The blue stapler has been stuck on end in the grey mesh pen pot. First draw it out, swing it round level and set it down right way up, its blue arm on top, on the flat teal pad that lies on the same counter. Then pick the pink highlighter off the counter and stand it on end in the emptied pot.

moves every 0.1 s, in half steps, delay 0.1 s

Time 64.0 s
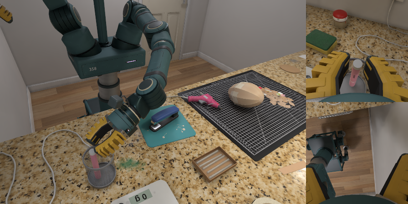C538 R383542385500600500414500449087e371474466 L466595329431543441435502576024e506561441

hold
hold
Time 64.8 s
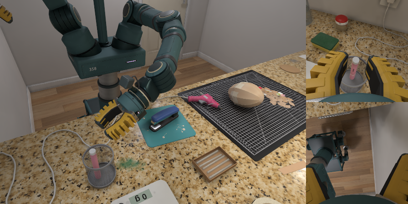C538 R383542385500600500414500449087e371474466 L474584336431543441435502576039e519551447

L511480512500500500523
hold
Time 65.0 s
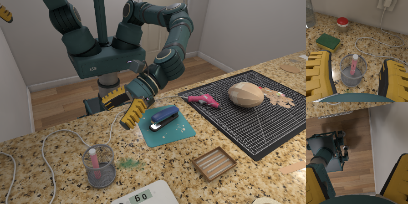C538 R383542385500600500414500449087e371474466 L478578339431543441435502576065e524546451

L501500499
hold
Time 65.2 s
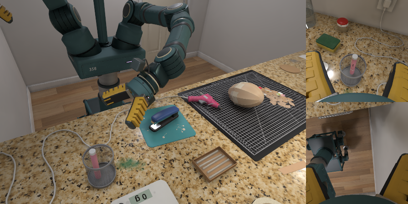C538 R383542385500600500414500449087e371475466 L478578340431543441435502576086e525546451

hold
hold
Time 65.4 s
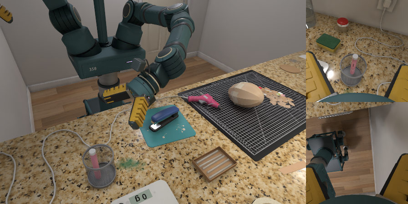C538 R383542385500600500414500449087e371475466 L478578339431543441436502576087e525546451

L500500500
hold
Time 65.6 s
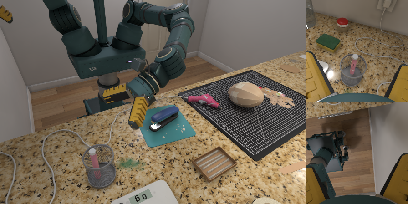C538 R383542385500600500414500449087e371475466 L478578339431542441436502576087e525546451

hold
hold
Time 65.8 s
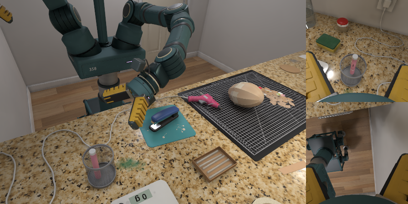C538 R383542385500600500414500449087e371475466 L478578339431542441436502576087e525546451

hold
hold
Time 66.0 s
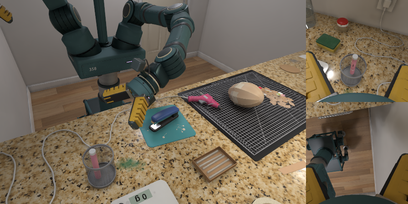C538 R383542385500600500414500449087e371475466 L478578339431542441436502576087e525546451

hold
hold
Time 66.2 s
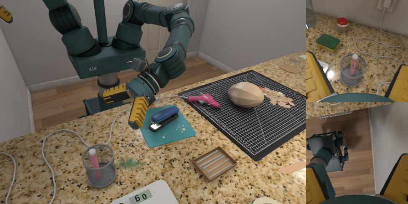C538 R383542385500600500414500449087e371475466 L478578339431542441436502576087e525546451

done
